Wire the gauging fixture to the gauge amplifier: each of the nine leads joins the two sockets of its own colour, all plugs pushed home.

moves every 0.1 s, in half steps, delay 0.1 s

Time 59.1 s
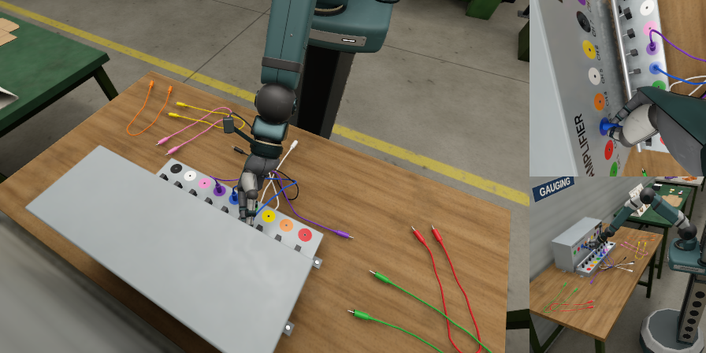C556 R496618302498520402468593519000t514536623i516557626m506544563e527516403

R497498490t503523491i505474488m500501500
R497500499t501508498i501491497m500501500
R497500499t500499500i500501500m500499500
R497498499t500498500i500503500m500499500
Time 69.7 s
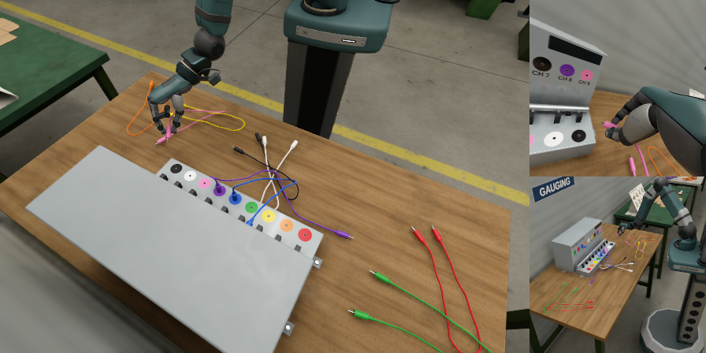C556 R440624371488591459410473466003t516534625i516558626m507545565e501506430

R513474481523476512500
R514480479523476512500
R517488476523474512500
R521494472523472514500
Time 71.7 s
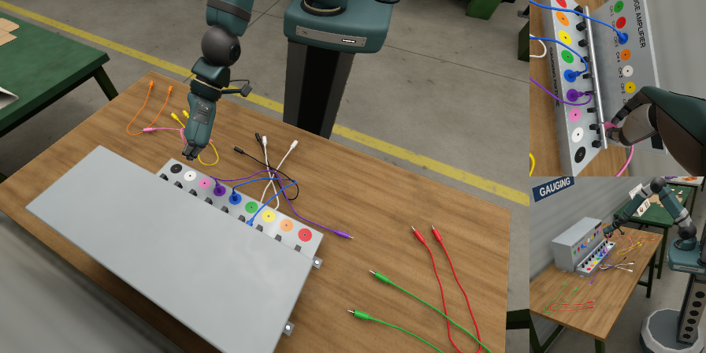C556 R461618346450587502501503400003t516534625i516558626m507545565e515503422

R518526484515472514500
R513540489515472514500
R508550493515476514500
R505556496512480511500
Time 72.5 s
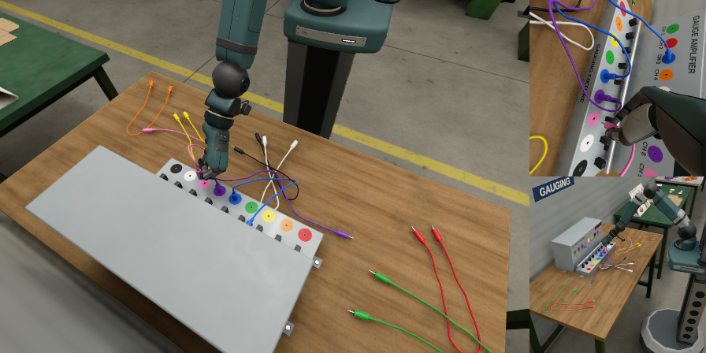C556 R464633343437577500527522406003t516534625i516558626m507545565e513512412

R500502500t500507498i501493498
hold
hold
hold
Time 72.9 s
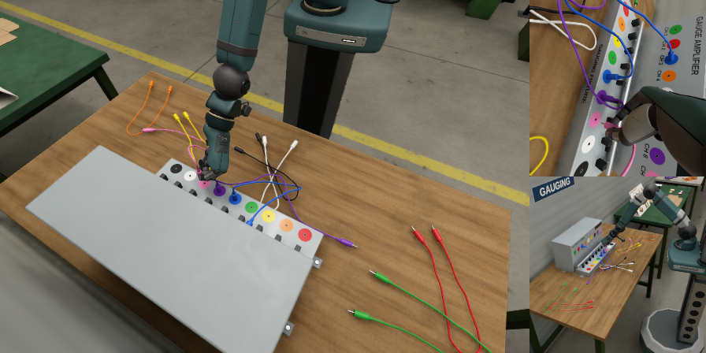C556 R464635343436577500528522407002t516534625i516558626m507545565e513513412

hold
hold
R500510500
R502518499502500499500
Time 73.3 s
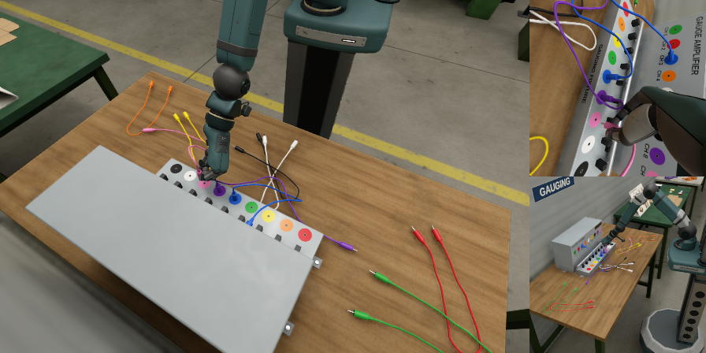C556 R464635343436577500528522407002t515534625i516558626m507545565e513513412

R503520501
R503516501t500508498i501492498
R501514502t500509497i501491497m500500499
R501514502t501511497i502489496
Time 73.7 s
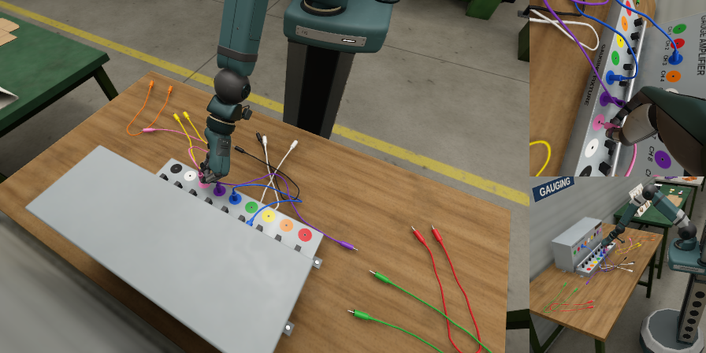C556 R465637343437578500528522407002t515534625i516558626m507545565e512515411

Rt501512497i502488496m500500498
R499510504t501513496i502488495
R499508504503498501500t501514496i502487496
hold
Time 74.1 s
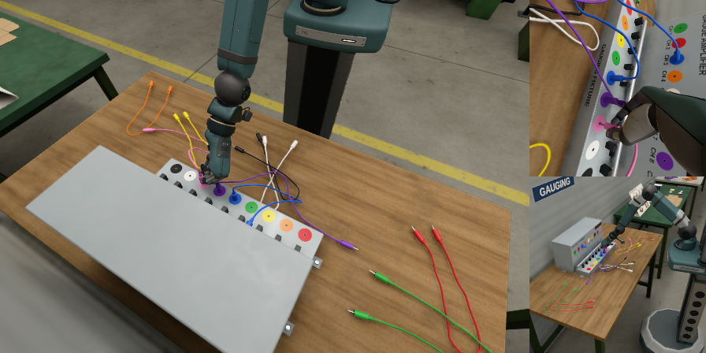C556 R465638342437578500527522406001t515535625i516557626m507545564e512516410

hold
Rt502514496i502486495
R498504507
R498498507
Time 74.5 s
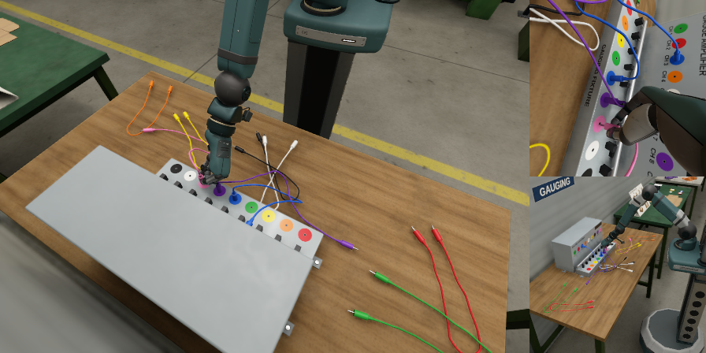C556 R465638342437578500528522407001t514535625i516557626m507545563e512516410

R500492506
R499492504
R499494503
hold
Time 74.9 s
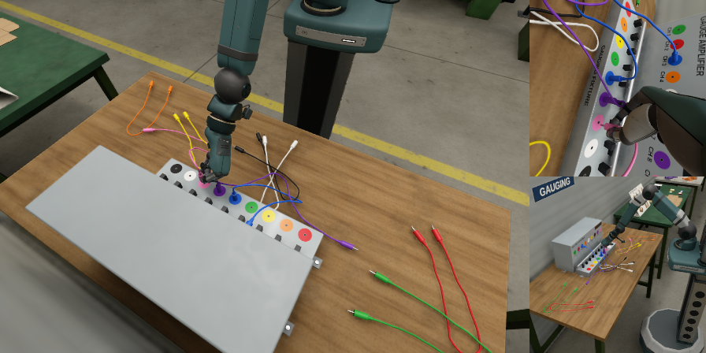C556 R465637343437578500528523407001t514535625i516557626m507545563e513514411

hold
hold
R499502503493506498500
R499502503484514497500
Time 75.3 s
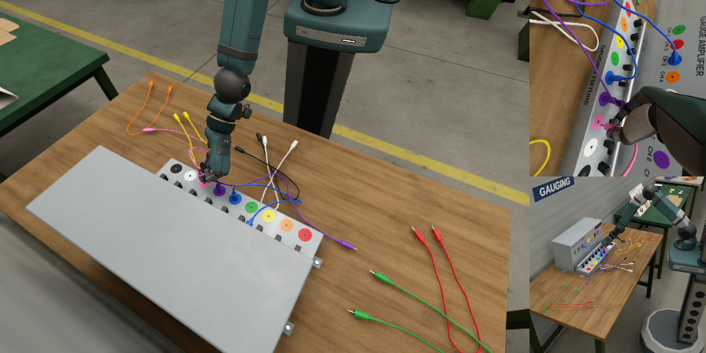C556 R465637343437578500528523407001t514535625i516557626m507545563e513514411

R499504503481518493500
R499504503482516495500
R499506503489510497500
R499508503t502510497i502489496
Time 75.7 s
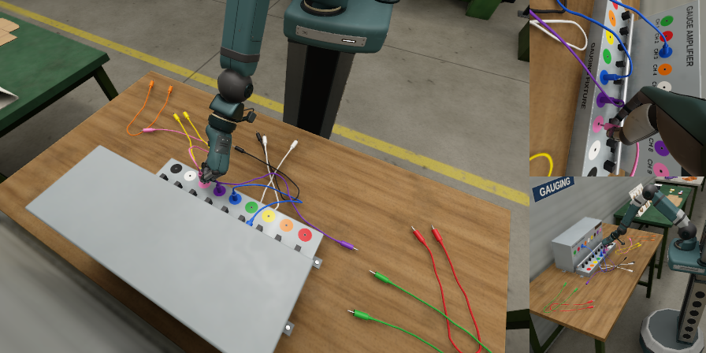C556 R465637343440580497518510402001t514535625i516557626m507545563e512515411

R498510501t501507498i501492498
R498510501m500500501
Rt502508498m500500502
Rt503510498i502490497
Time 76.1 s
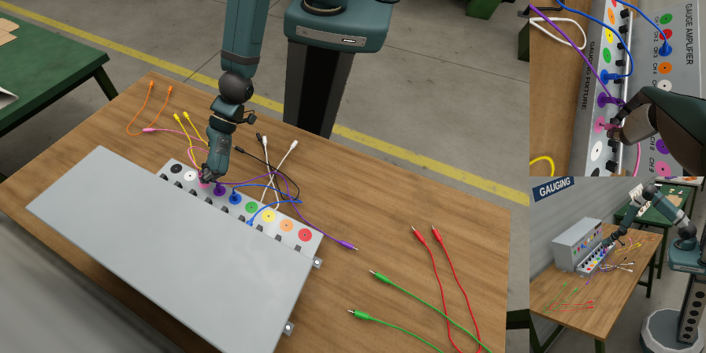C556 R465638343440580497517508402001t513535625i516558627m507545564e511516410

Rt503511497i502488496m499500500
Rt503512496i502487495m500500499
Rt503514496i502485495
R501500502t503515496m500500499
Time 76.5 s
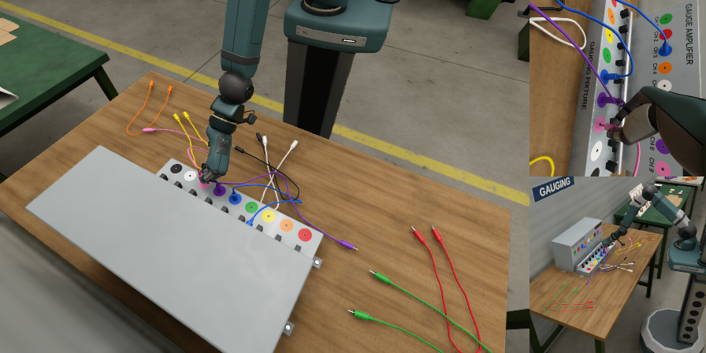C556 R465638343440580497517508402001t513535625i516557626m506545564e511516410

R501494502
R498492501
R498490501t503513496i503486495
Rt502510497i502489496
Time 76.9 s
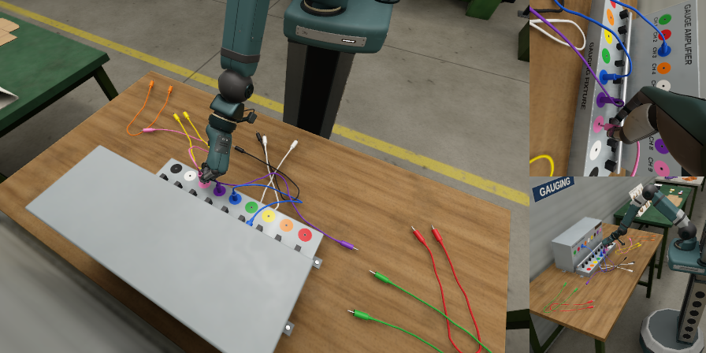C556 R465637343440580497517509402000t513536625i516557627m506545563e512515411

Rt502508498i501491497
Rm500500501
Rm500500502
hold
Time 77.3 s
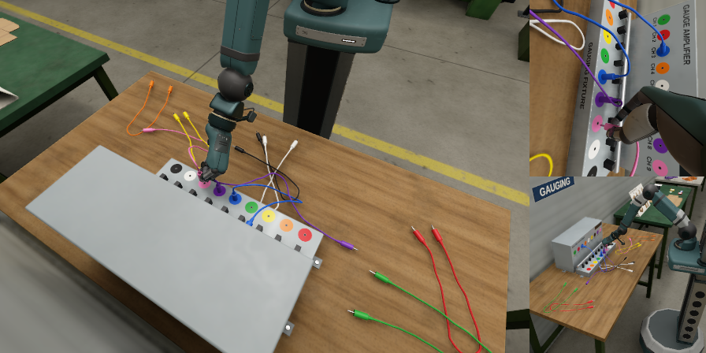C556 R465637343440580497517509402001t514535625i516558626m506545564e512514411

R499500498496502501500
R497504497490504501500
R497506497490504501500
R497508499
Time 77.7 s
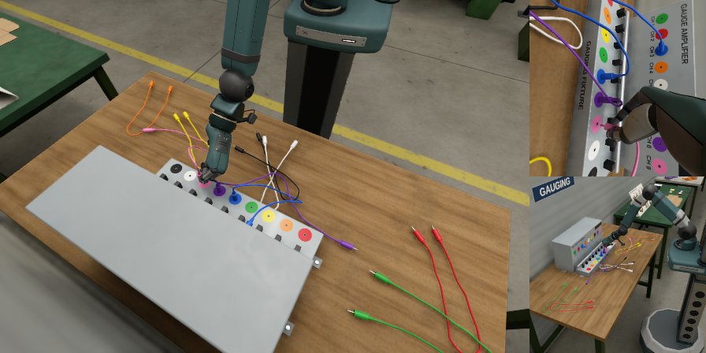C556 R464637343439579495515505401001t514535625i516558626m506545565e512515411

R500508500
R500510500
R500508500
Rt503510497i502489497
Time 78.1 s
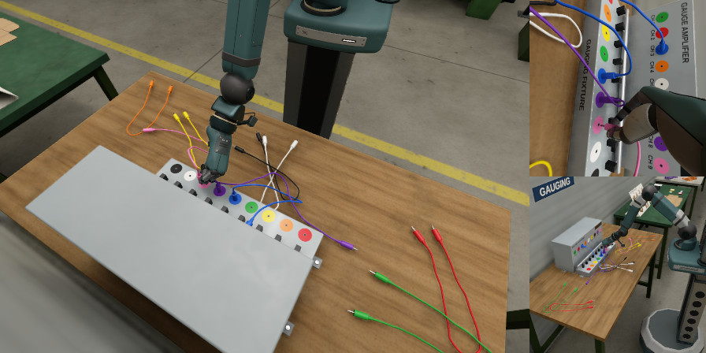C556 R464638342439579494515504401001t513535625i516558626m506545565e511516410

R500506500500500500500t503512497i502488497m500500499
Rt503513496i502487496
Rt503514496i502485495m500500498
Rt504516495i503483494
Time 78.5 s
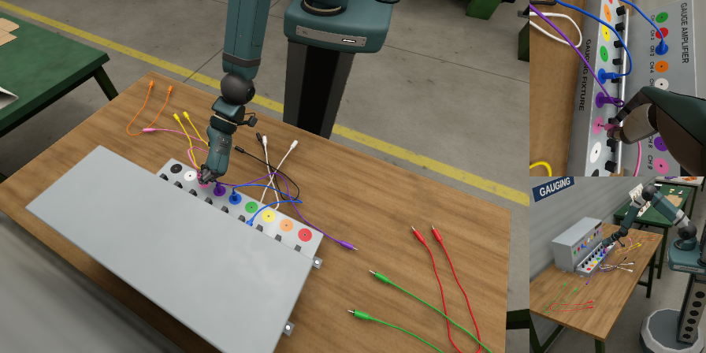C556 R464638342439579493515503401000t513536625i516557627m506545565e511516410

R498498501
R498492501
R498490501
R501490502t503512497i502487496
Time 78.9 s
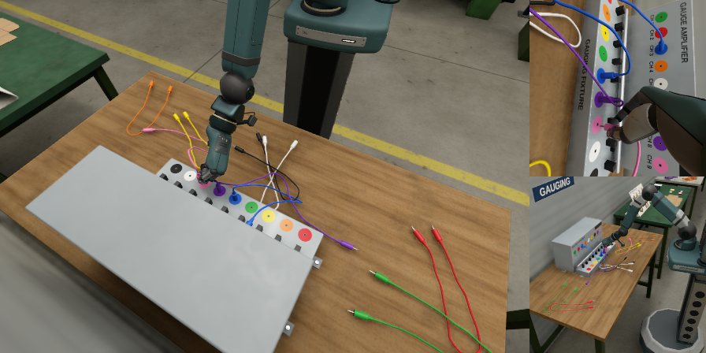C556 R464638342439579494515504401000t513536625i516557627m506545563e511516410

hold
hold
Rt502512496
hold
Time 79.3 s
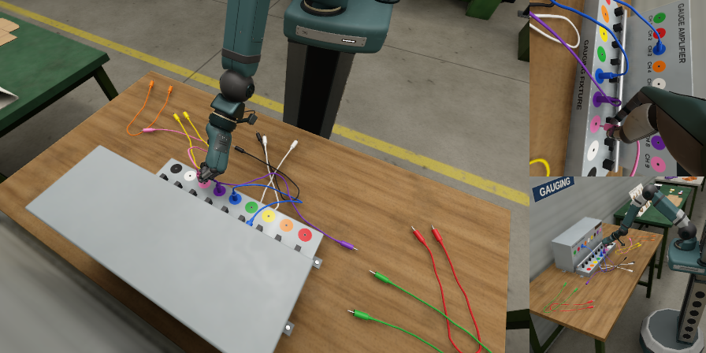C556 R464637343439579494515504401000t514536625i517557627m506545563e512515411

hold
R505502503499502496500
R509504503498504494500
R508506504
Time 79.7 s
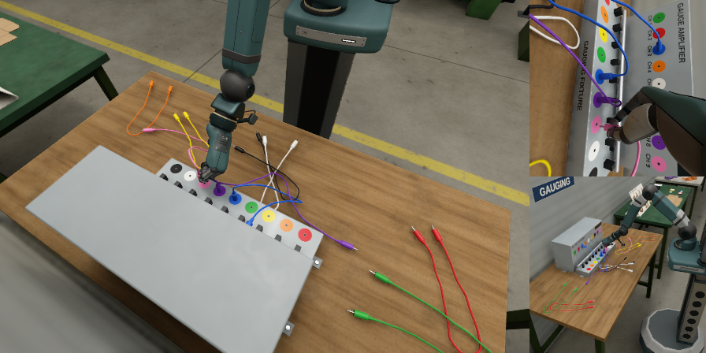C556 R465637343440580494514503401000t513536625i517557627m506545563e512515411

R503508501499502498500
R500510500
R500510500
hold
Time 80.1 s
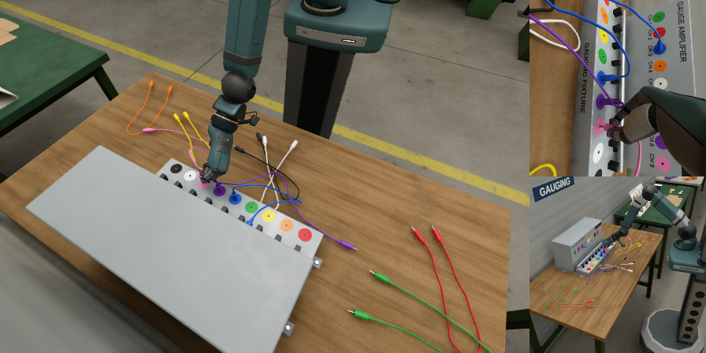C556 R465639343441581494513502401000t513536625i517557627m506545563e512516410

hold
Rt503514496i502485495
Rt503515495i502484494
Rt503517494i502482493
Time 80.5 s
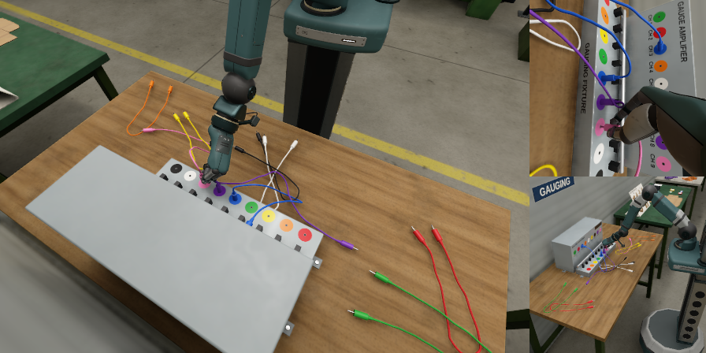C556 R465639343441581494513502401000t513536625i517557627m506545563e511516410

R501506502t503518494i502481493
R501508502
R499508503t504518494
hold
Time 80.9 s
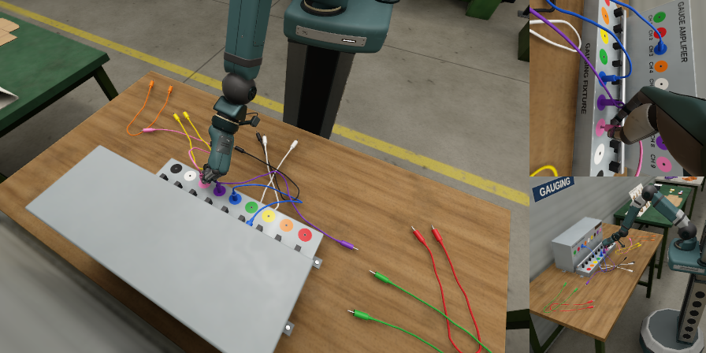C556 R466639343441581494513502401000t512536625i516556627m506545563e511516410

hold
R499508504t505521493i503479491
R497510505t506527489i505473487
R498514507t506527489i504472487
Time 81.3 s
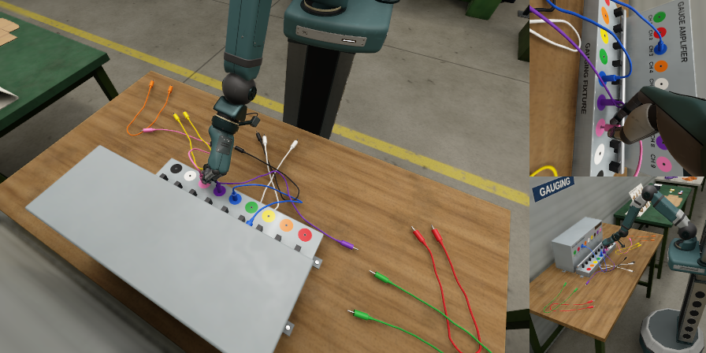C556 R466639343441581494512501401000t512537625i519555627m506545563e511516410

R501518508i502473487
R499516509t508527489
hold
hold
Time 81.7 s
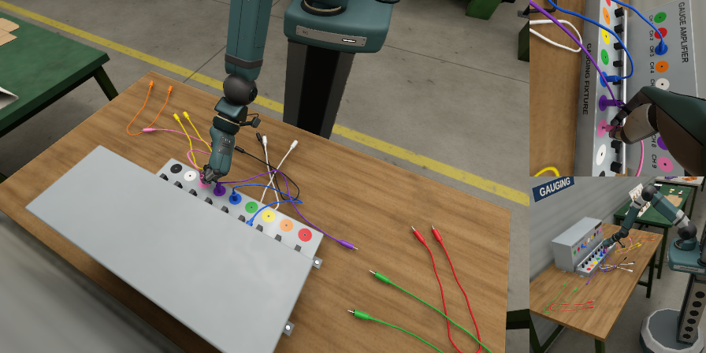C556 R466640343441581493512501401000t509537624i516555626m506545563e511517409

hold
R497508505t509533484i507467482
R497504503t509534484
R494502502503502497500t508526490i505475488m500500502
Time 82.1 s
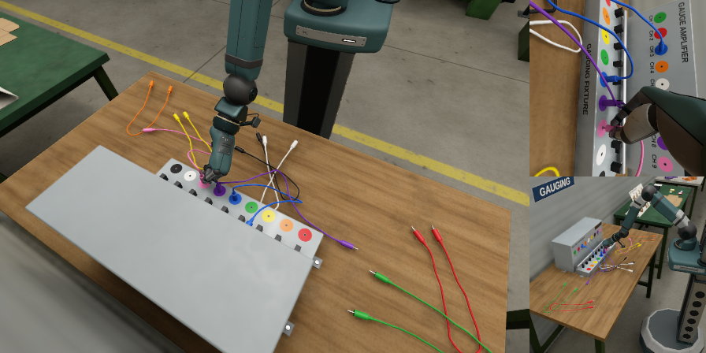C556 R466640343441581494512501401000t509538624i516555626m506545563e511517410

R492500502503506495500t507509497i502492496m500497504
R490498503500506494500t506497500i499505499m500499509
R488498502500508494500t506496500i499506499m500500508
R487496500500508494500t506497500i499506500
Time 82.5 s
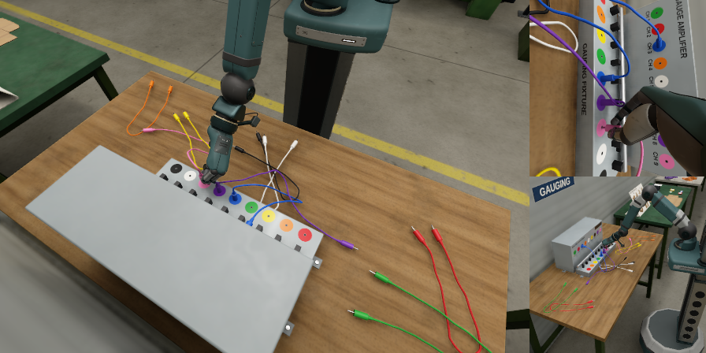C556 R465639343445583496509501400000t512535624i516557625m506543570e511516410

R489496499500508494500t504498500i499504500m500500502
R492494501499508492500t501499500i500501500m500500502
R492494501499508492500t499500500m500500501
Ri500499500
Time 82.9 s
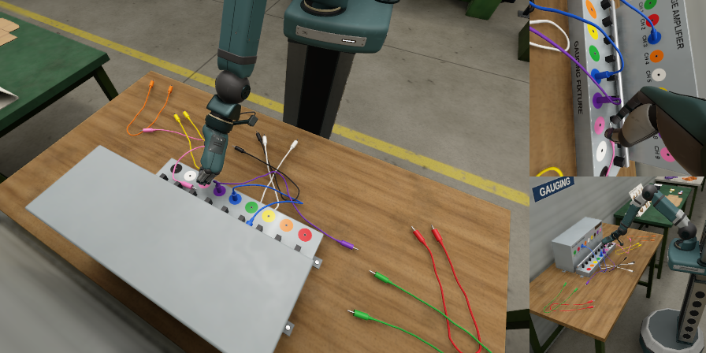C556 R464638343449586499503500400005t516533624i516561625m506543574e511516411

hold
hold
Rt499505500i500496500
Rt500505500
Rt500505500i501496500
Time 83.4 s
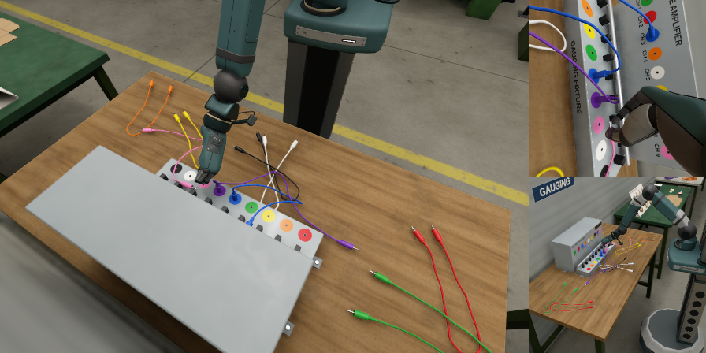C556 R463638343450587499502500400002t515535625i516559625m506544574e510516411

Rt500505500i500495500
Rt500505500
Rt500505500i501495500
R500502500t500505499i500496499
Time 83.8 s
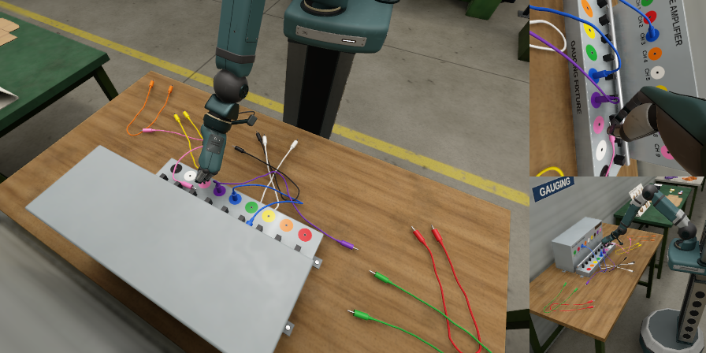C556 R463638343450587499502500400000t515540625i516554626m506544574e510516411

R503504501t501515494i502486494m500500498
R503510503t502519492i503482492m500500497
R504518505t501510497i502491497m500500497
R502520506t500502499i500497499m500500497
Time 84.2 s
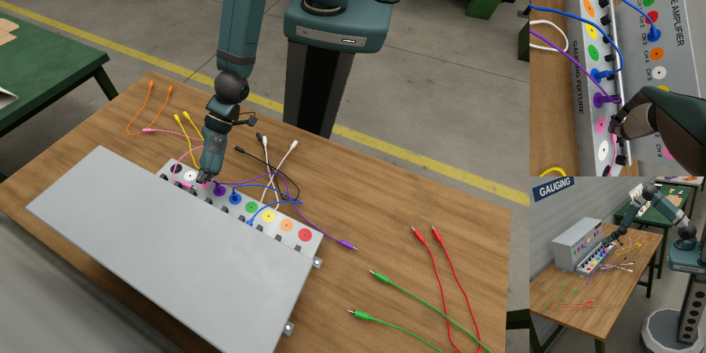C556 R464640343450587499502500400000t515544624i519552625m506544572e510516411

R502514506m500500497
R502510506t501508497i500491497m500500497
R499508504t502521491i503479491m500500497
R498508501t504532483i506469482m500500497
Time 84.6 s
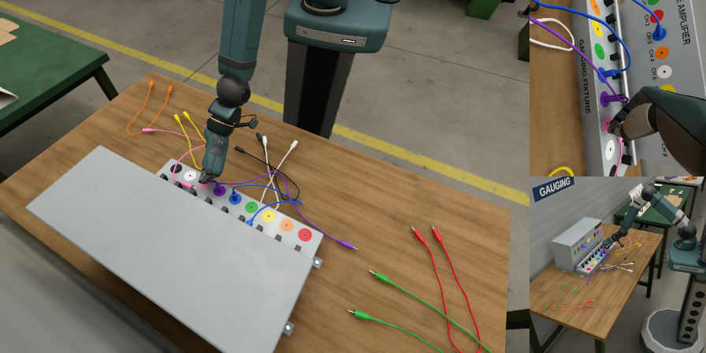C556 R464643345450587499502500400000t515542624i517552626m506544568e510518410

R496508499500500500500t505532483i506469481m500500497
Ri506469482m500500497
R497502499m500501498
Rt508531484i506471483m500501498
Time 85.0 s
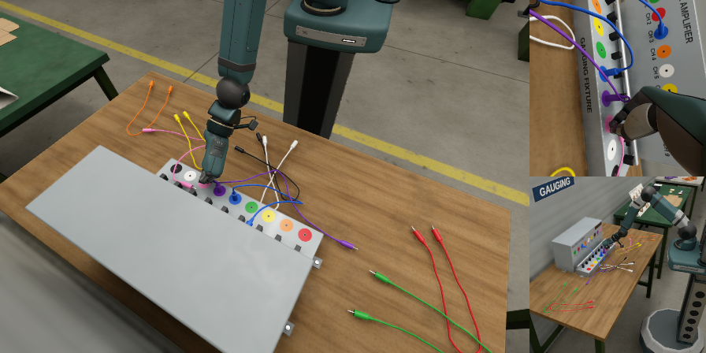C556 R464644344450587499501500400000t511544623i517550625m506544565e509519409

hold
Rt508530484
Rt508525487i505474485
R499500503t506507496i501492495m500499504
Rt505485502i499512500m500501507
Rt504479502i498519501m500499510
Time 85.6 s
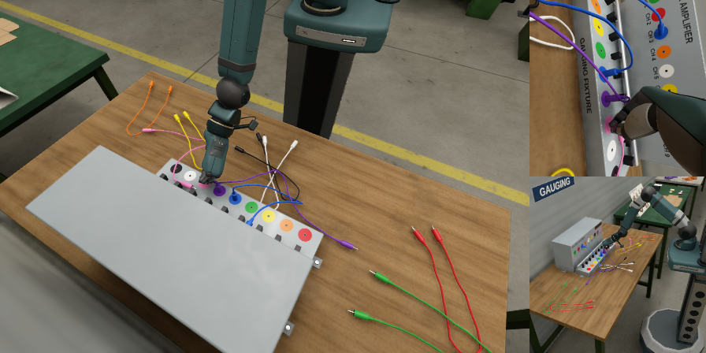C556 R464643344450587499501500400000t511544623i517551625m506544564e509519409

Ri498520501
Rt501489500i499517500
R497496499i499512499
R499490498501498502500
